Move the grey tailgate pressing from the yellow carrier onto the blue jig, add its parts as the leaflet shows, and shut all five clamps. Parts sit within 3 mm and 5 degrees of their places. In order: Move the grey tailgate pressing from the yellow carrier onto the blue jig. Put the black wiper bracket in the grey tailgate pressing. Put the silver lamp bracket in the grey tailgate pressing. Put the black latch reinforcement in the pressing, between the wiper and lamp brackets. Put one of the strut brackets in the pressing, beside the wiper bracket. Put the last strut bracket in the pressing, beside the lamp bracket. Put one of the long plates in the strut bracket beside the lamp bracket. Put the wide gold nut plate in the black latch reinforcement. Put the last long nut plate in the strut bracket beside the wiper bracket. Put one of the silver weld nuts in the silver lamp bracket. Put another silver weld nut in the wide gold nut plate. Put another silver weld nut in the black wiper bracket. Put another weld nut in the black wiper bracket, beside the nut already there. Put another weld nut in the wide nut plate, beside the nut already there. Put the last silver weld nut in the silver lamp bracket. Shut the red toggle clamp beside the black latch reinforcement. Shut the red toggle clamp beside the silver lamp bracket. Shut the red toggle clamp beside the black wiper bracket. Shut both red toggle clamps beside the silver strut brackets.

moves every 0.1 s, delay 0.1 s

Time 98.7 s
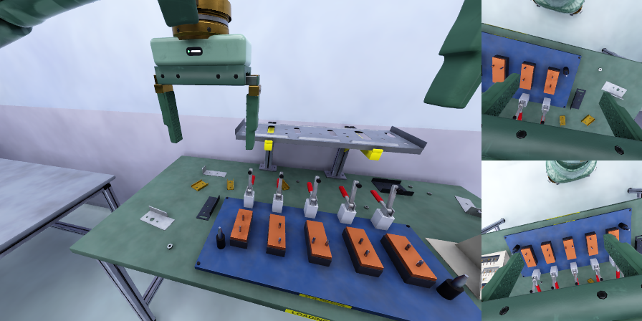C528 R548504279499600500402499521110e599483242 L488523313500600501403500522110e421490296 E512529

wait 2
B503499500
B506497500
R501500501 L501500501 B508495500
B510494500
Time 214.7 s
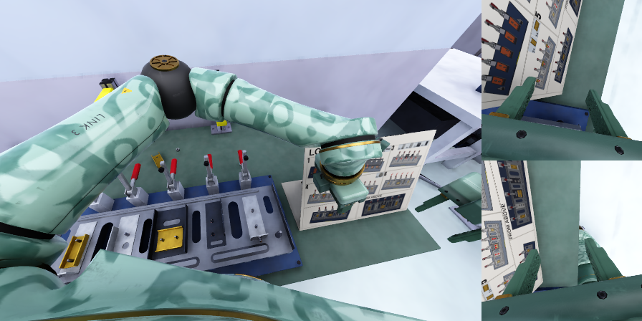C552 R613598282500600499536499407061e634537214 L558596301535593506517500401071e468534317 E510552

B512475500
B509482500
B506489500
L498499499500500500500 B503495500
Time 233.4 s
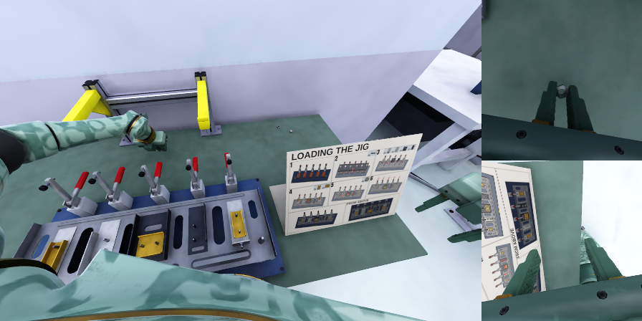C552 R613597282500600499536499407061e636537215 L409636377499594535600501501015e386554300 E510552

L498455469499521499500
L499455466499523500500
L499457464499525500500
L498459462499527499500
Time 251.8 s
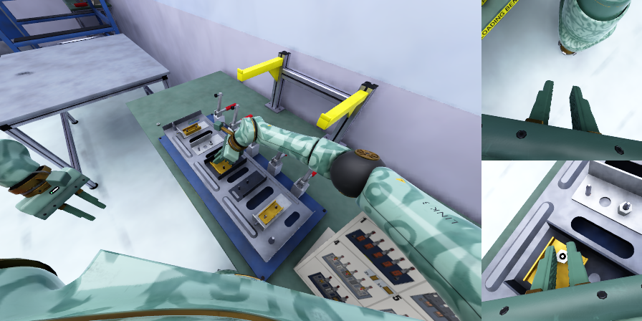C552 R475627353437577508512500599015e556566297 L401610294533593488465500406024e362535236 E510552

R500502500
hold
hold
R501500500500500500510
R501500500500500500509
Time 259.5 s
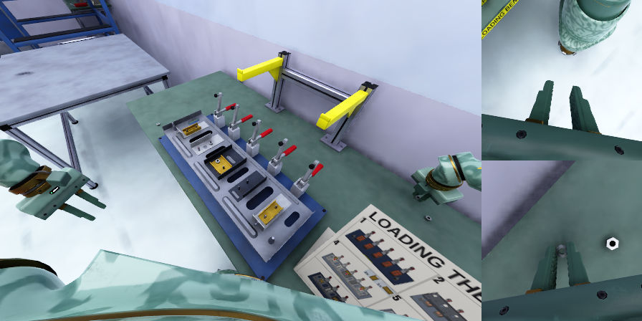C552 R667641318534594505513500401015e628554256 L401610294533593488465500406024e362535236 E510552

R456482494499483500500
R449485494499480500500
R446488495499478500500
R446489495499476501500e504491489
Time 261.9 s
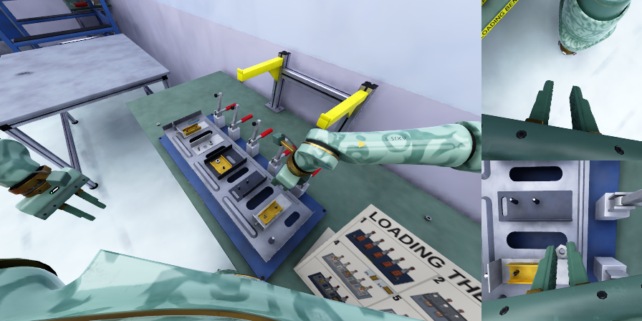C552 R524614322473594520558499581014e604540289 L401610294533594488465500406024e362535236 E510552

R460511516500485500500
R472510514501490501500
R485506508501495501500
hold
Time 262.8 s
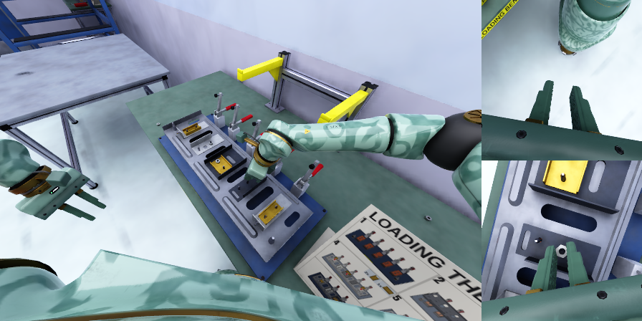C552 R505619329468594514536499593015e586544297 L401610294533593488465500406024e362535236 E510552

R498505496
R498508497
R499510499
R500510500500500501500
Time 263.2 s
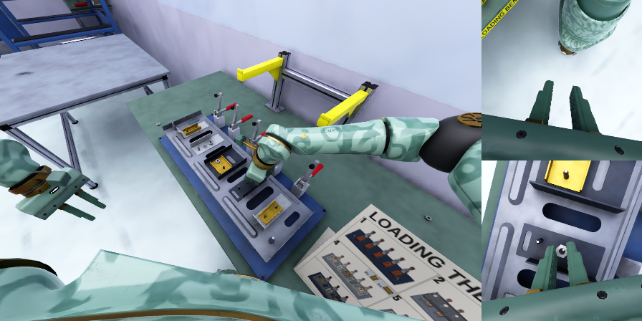C552 R505622328468594513536499593015e586546298 L401610294533593488465500406024e362535236 E510552

R501509500
R501509499
R500510499
R499508500
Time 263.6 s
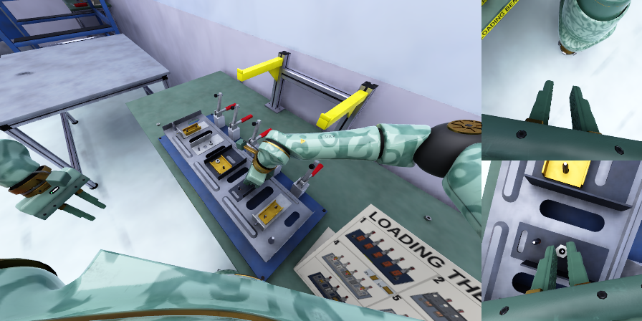C552 R505626328468594514536499593015e585549297 L401610294533593488465500406024e362535236 E510552

R499507500
R499505499
R499504499
hold
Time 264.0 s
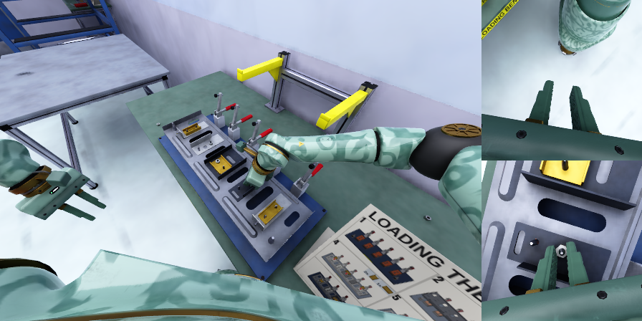C552 R505628329467593514536499593014e585550297 L401610294533593488465500406024e362535236 E510552

hold
R500505499499500500510
R499505499499500500509
hold
hold
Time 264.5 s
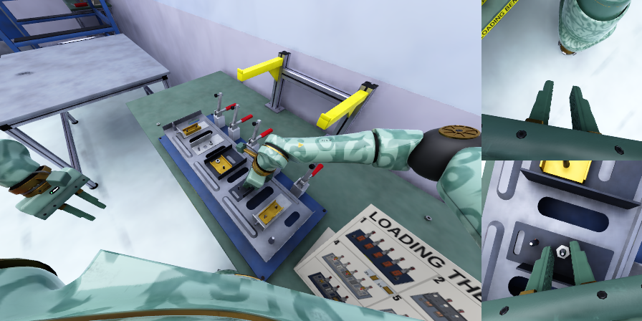C552 R505629328467594513536500593023e585551297 L401610294533593488465500406024e362535236 E510552

R501496500
R503491499
R506484498e506485500
R508478496e510481499
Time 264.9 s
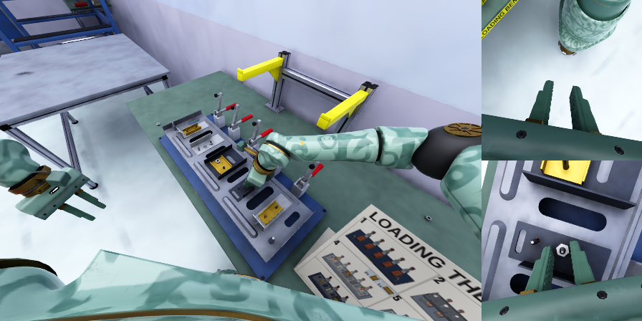C552 R506626328467594513536500593023e586548297 L401610294533593488465500406024e362535236 E510552

R512471495
R517465493
R524463491500500500512
R531464488
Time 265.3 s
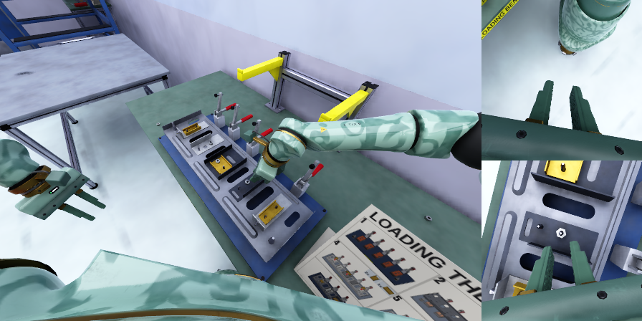C552 R512613325467593513536499593024e592541295 L401610294533593488465500406024e362535236 E510552

R538468486
R542473484
R545479483499503500500
R548484483498509499500
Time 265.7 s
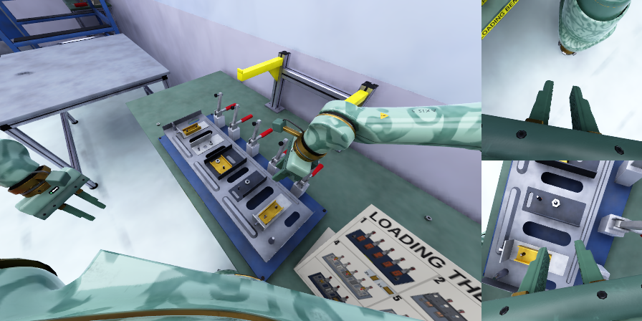C552 R528600319467593514537499593035e608531285 L401610294534593488465500406024e362535236 E510552

R550488483496515498500
R551492483495520498500
R552495484495523498500
R553498485495525498500
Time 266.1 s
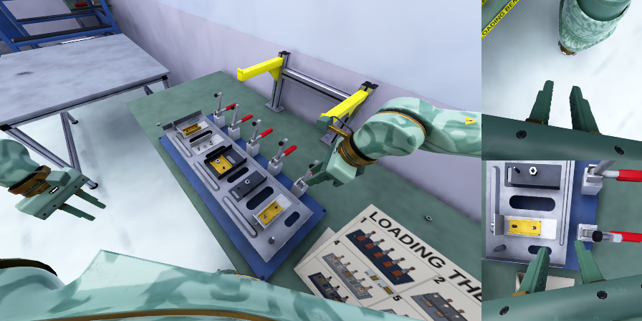C552 R550595312473595517558502581035e623529268 L401610294534593488465500406024e362535236 E510552

R553502486495527498500e521501457
R553504486495528498500
R554506487495529497500
R554509488495530497500
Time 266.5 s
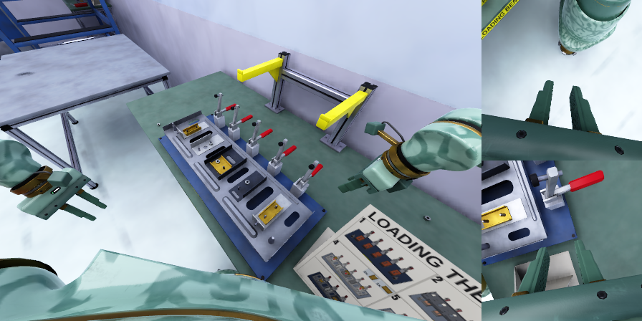C552 R576597306484597519589506546035e634532245 L401611294534593488465500406024e362535236 E510552

R554511489496531498500
R553513489496531498500
R553514490497531497500
R553516492498530497500
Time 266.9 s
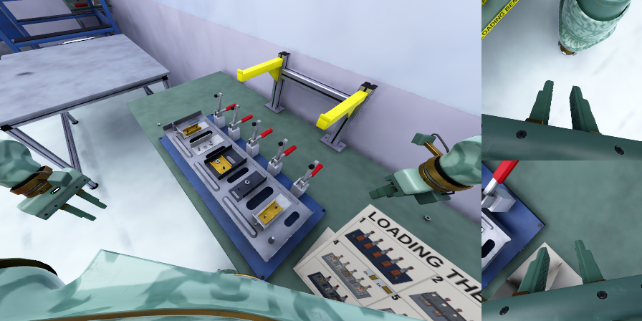C552 R596602302494598519600505507035e636535233 L401611294533593488465500406024e362535236 E510552

R552518493498529498500
R552519494499528498500
R551520495499526498500
R550521496500524498500
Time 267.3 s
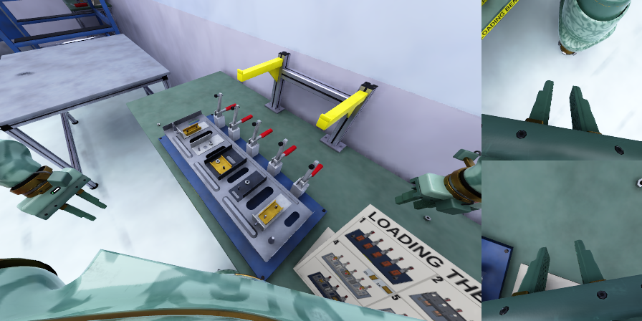C552 R619610299503599517594503465035e637538224 L401611294533593488465500406024e362535236 E510552

R549523497500520498500
R549524498500516498500
R548525500500511499500
R547526501500505499500
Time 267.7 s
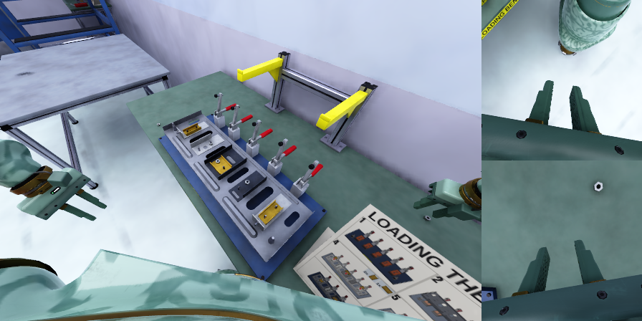C552 R640620298509599514580501440035e637540223 L401611294533593488465500406024e362535236 E510552

R546527502
R545527503e499501522
R540525503
R532519504
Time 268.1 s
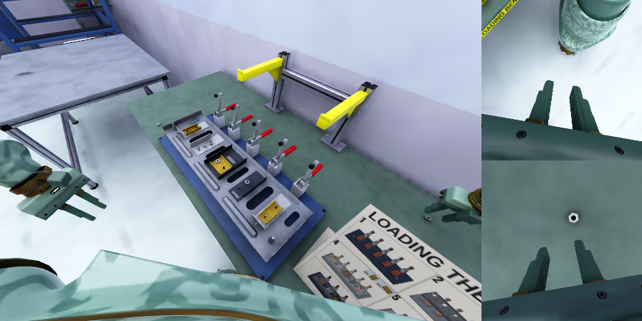C552 R659632299510599514579501438035e637541231 L401610294533593488465500406024e362535236 E510552

R520514502
R509505501
hold
hold
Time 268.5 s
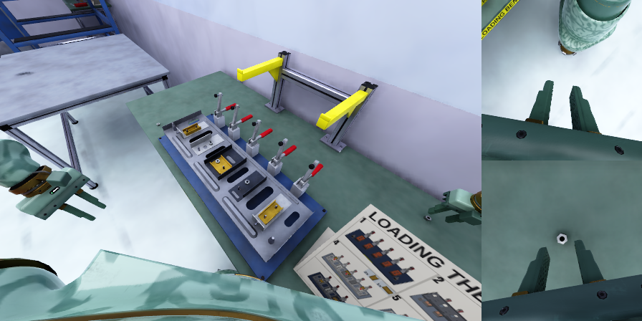C552 R666636300510599514579500438035e636543237 L401610294533593488465500406024e362535236 E510552

hold
R502509501
R503517503
R503520503
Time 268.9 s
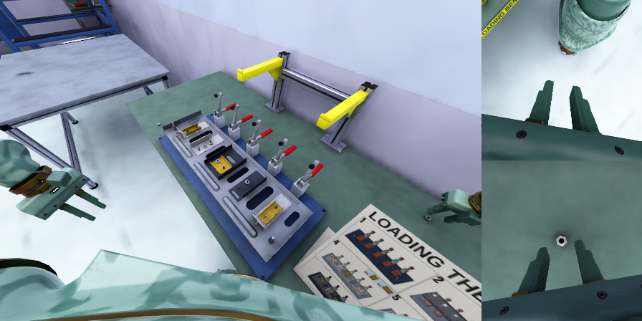C552 R667639300511598514579500438035e636543238 L401610294533593488465500406024e362535236 E510552

R502517503
R501512502
R501508501
hold
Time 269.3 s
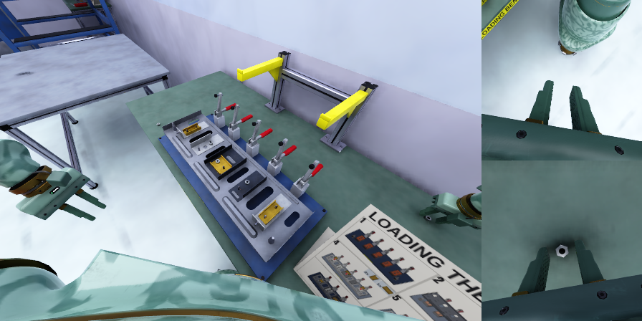C552 R668646301511598514579500438035e634548243 L401610294533593488465500406024e362535236 E510552

hold
hold
hold
R500500500500500500464
hold
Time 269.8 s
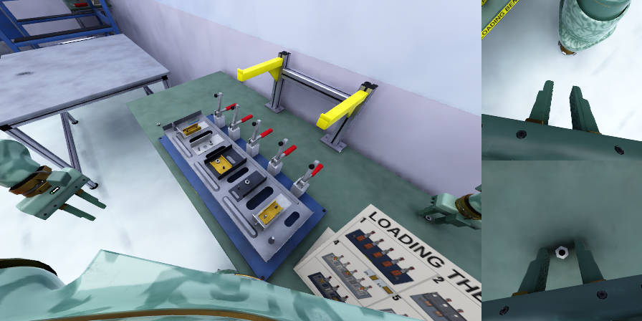C552 R668646301511598514579500438035e634548244 L401610294533593488465500406024e362535236 E510552

hold
hold
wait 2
R499496499
R499492498
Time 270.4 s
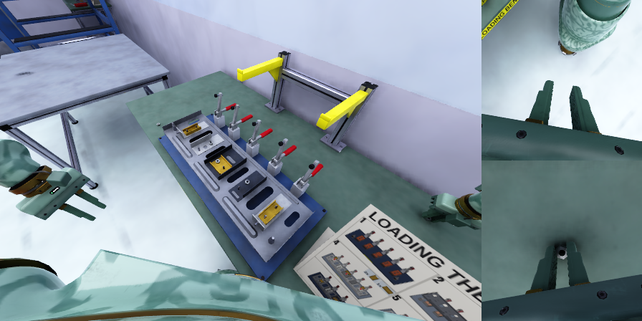C552 R668646301511598514579500438015e634548244 L401610294533593488465500406024e362535236 E510552

R499488498
R496484497
R485478499500499500500
R471474501499497500500
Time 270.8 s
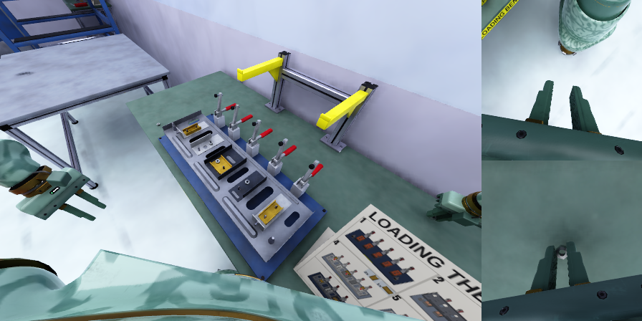C552 R665639300511598514579500439015e635544238 L401610294533593488465500406024e362535236 E510552

R459475503499495500500
R451479505500494500500
R448483506500494500500
R448486507499493500500
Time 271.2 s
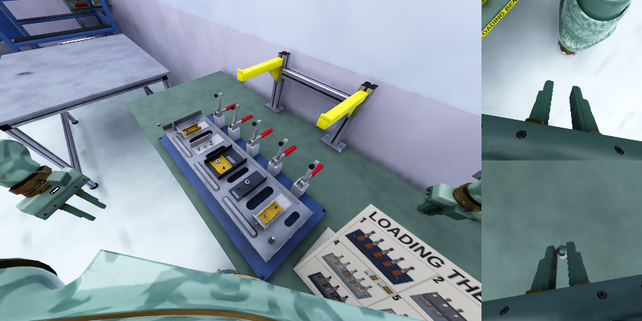C552 R644629303510598515584499446015e637540232 L401610294533593488465500406024e362535236 E510552

R447487508499493501500
R445488508500492501500e499494511
R445489507500492500500e498493516
R446490507500492500500e497494520
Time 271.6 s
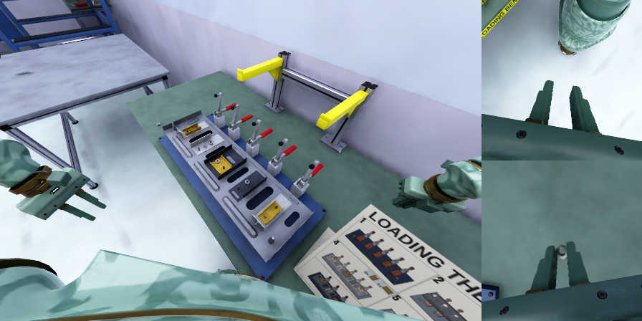C552 R624624306509598516589499455015e636539234 L401610294533593488465500406024e362535236 E510552

R446492508500491500500
R446492508500491501500
R446492507500491501500
R445493507500491500500
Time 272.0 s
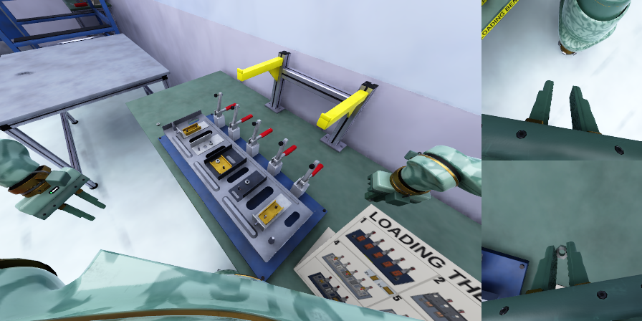C552 R600620309506598517594500467015e634536245 L401610294533593488465500406024e362535236 E510552

R445494507500491500500
R445495508500491500500e480494542
R445496508500491501500
R445495508500491501500
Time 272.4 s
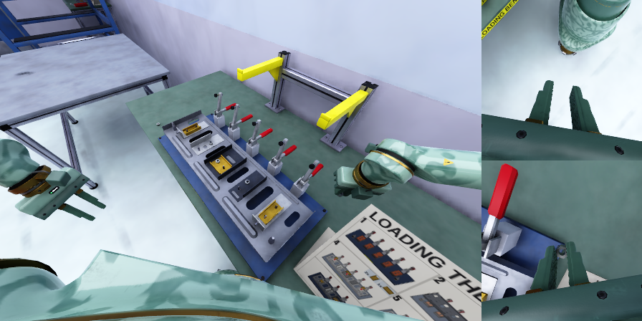C552 R576618312505598517598499480015e627534262 L401610294533594488465500406024e362535236 E510552

R445496507500491500500
R445498507500492500500
R445498507500492501500
R445499507500492501500e461500533
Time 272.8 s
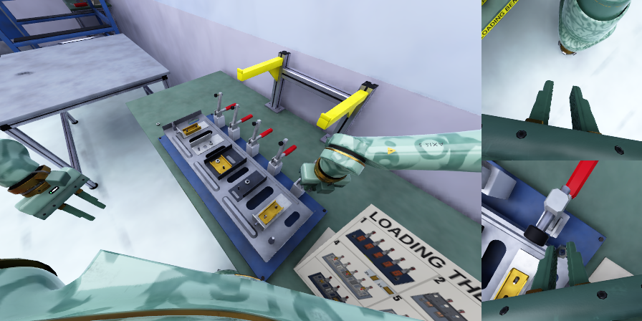C552 R551616316502598517600499493015e614535280 L401610294533594488465500406024e362535236 E510552

R445500507500492500500
R445500507501492500500
R445502506501493501500
R446502507500493501500
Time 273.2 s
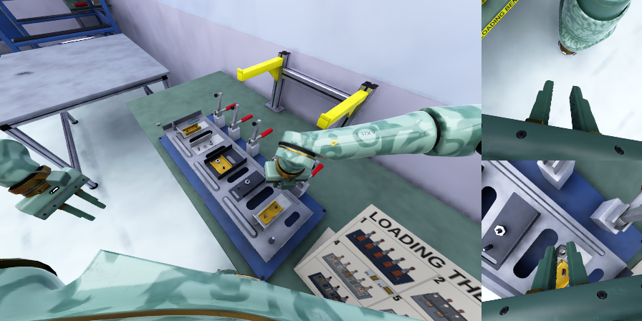C552 R527617319500598517600499505015e595536294 L401610294533593488465500406024e362535236 E510552

R446503507500493500500
R447504507501494500500
R456504505501496501500
R469503504501497501500
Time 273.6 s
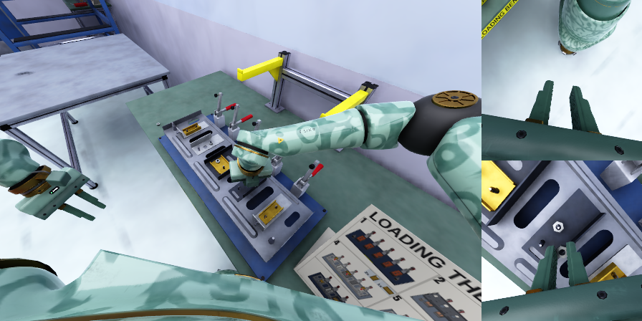C552 R504619322499599517599499514015e573539301 L401610294533593488465500406024e362535236 E510552

R484502502
hold
hold
hold
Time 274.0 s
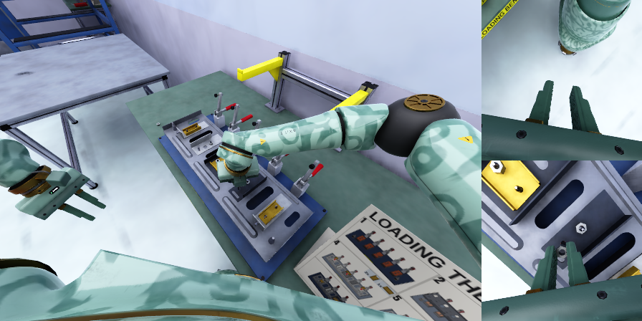C552 R497620323498598518599499516015e565541302 L401610294533593488465500406024e362535236 E510552

hold
hold
R500504499499500501500
R500508498498499501500
R500510499499499501500
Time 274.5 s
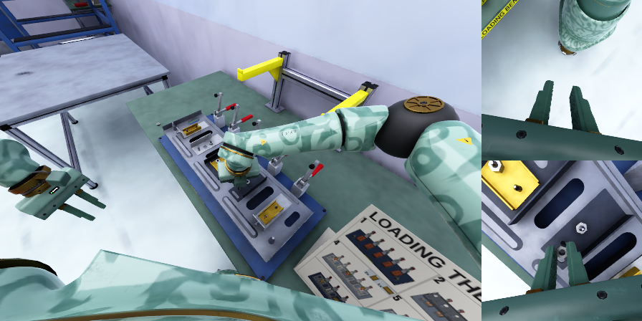C552 R497621322497599517599500516015e566542302 L401610294533593488465500406024e362535236 E510552

R499510499
R500509499
R500508500
R500509499
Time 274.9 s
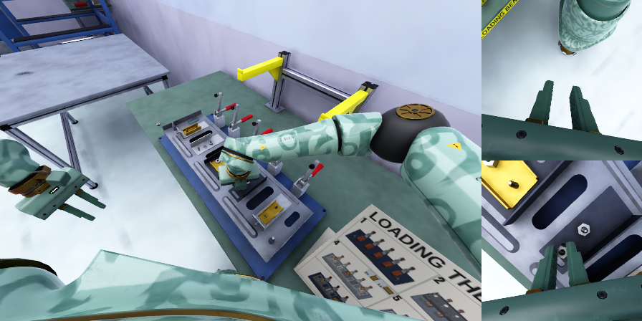C552 R497625322497599517599501517015e565545302 L401610294533593488465500406024e362535236 E510552

R500510498
R500509498
R499508498
R499505499
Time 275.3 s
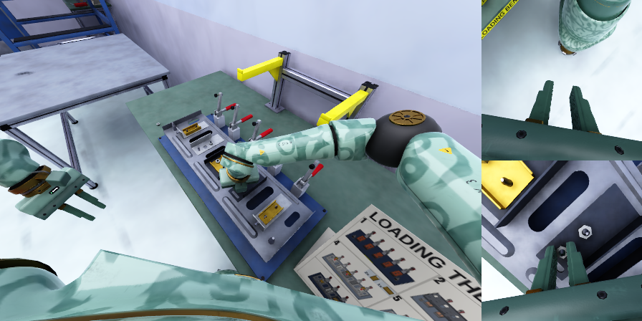C552 R497629322497599517599501517015e565547302 L401610294533593488465500406024e362535236 E510552

R499506499
hold
hold
R500506499499500500510
R500506499499500500509
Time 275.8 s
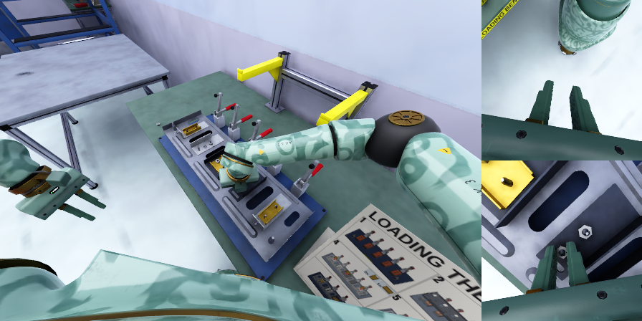C552 R497629323497599517599501517015e565547302 L401610294533593488465500406024e362535236 E510552

R499506499
hold
R501497499
R501492498
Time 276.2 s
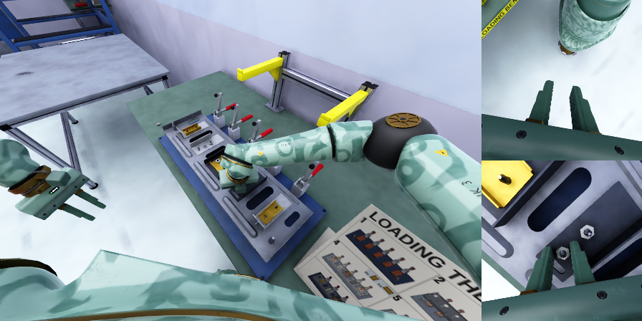C552 R497630322497599516599501517024e564548302 L401610294533593488465500406024e362535236 E510552

R501483497
R501476496
R507471496498500500500
R519469495495500501500
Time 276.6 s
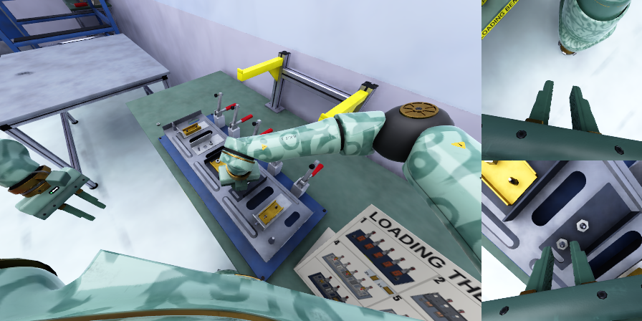C552 R498622321496599516599501517024e566544302 L401610294533593488465500406024e362535236 E510552

R532470494493500501512
R544474493491500501500
R549478493491500501500
R551481492491500501500
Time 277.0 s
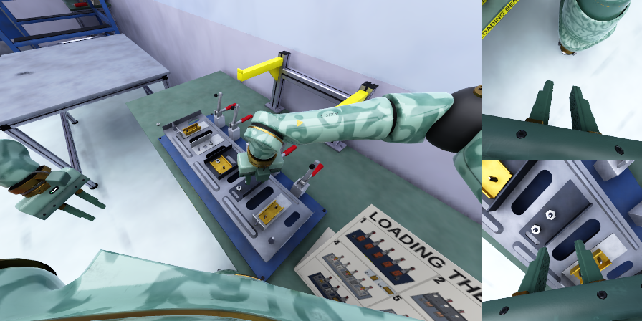C552 R513609318494600506599505517036e580536300 L401610294534593488465500406024e362535236 E510552

R552484489491500501500
R553487487492500501500
R553489485491506500500
R553490484489516499500
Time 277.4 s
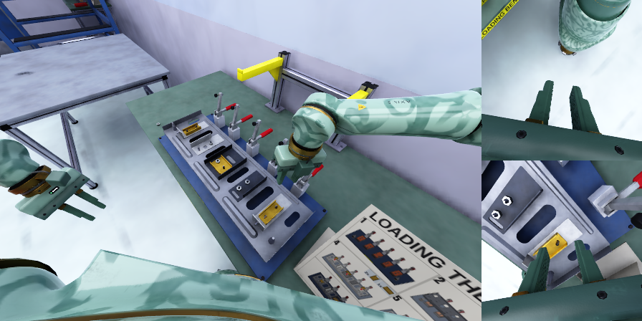C552 R536603314492600494599508515036e601531290 L401610294534593488465500406024e362535236 E510552

R553492482487524497500
R552494480486529495500
R552496479487532493500
R551498478487533492500e524495469
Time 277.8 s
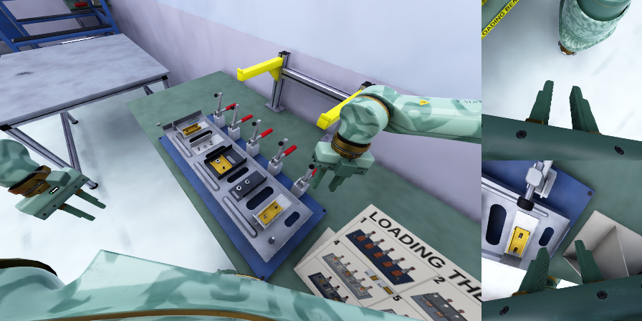C552 R558600306492597479597503476036e617530277 L401610294534593488465500406024e362535236 E510552

R549499478487534490500e521496470
R547501478488535488500
R545503477489535486500
R544504476489534485500
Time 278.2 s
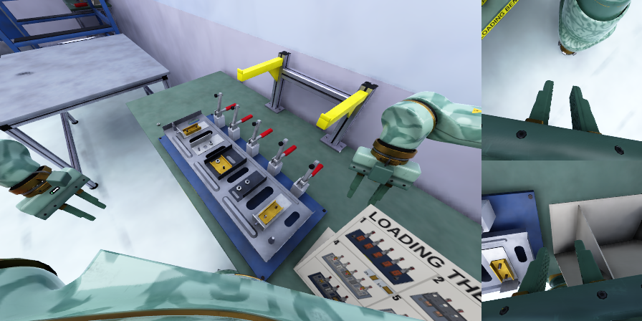C552 R579600296491593465572482433036e626529263 L401610294533593488465500406024e362535236 E510552

R543505476490534484500
R541506476491534483500
R539508475491533482500
R538510475492533482500
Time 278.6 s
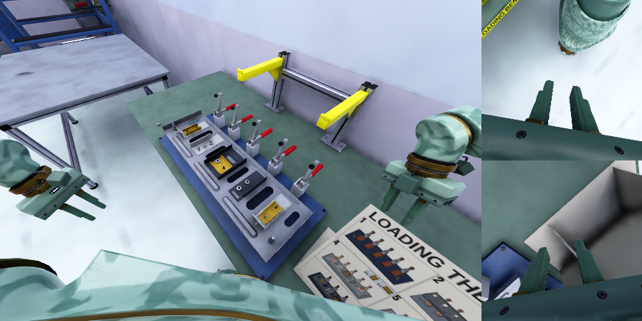C552 R597602286493589456523459412036e632531251 L401610294533593488465500406024e362535236 E510552

R538512474493533481500
R537513473493533480500
R536516472494532479500
R535518471495532479500
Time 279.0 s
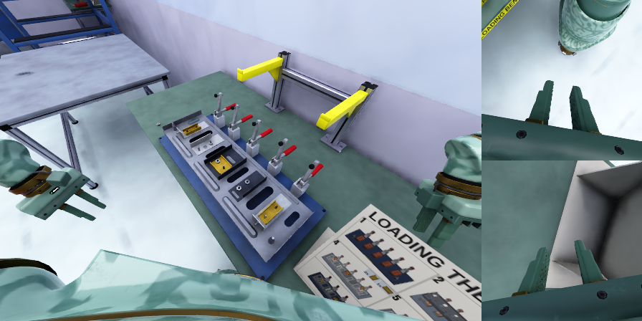C552 R613608275494586450467451419036e635534239 L401610294533593488465500406024e362535236 E510552

R535520470496532479500
R535522469496531478500
R534524467497531478500
R533527466499530479500
